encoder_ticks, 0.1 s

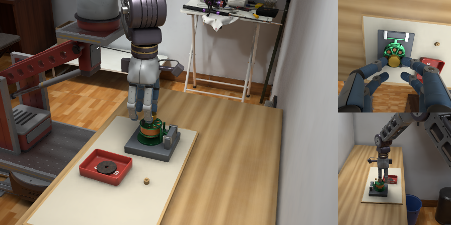R joints 51 47 86 0 47 29, 663 -498 106, 0 0 -100, 17 -98 0, 28, tips 18 -22 147, 18 22 147, -18 21 146, -18 -21 146. Torso joints 450. Base. Camera 964 -1209 561, -27 82 -51, 94 34 4
2631,2588,3027,2049,2579,2374,28,18,-22,147,18,22,147,-18,21,146,-18,-21,146,450,0,0,2048

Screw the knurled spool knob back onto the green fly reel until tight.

2632,2598,3005,2047,2591,2028,28,18,-22,147,18,22,147,-18,21,146,-18,-21,146,450,0,0,2048
